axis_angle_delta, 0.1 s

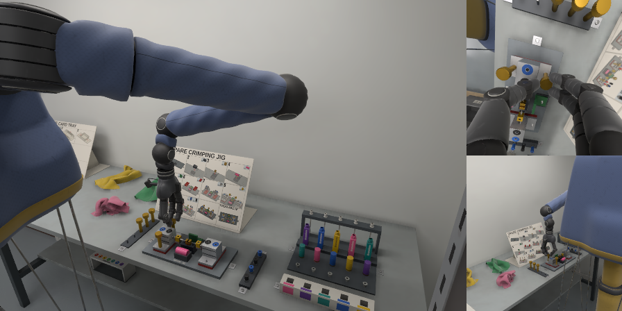R 488 -156 900, 0 0 -100, 98 18 0, 16, tips 0 -20 176, 15 18 178, -15 19 178. Base. Camera -276 -783 1543, 83 40 -38, 42 -91 -3

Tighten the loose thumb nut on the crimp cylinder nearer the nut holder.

position: 0.1 -0.1 0.0; rotation: 0.00 0.00 1.00 15.5; gripper: 2.1; thumb: 0.0 -0.2 0.0; index: 0.0 0.3 0.0; middle: 0.0 0.4 0.0
base: 0.0 0.0 0.0
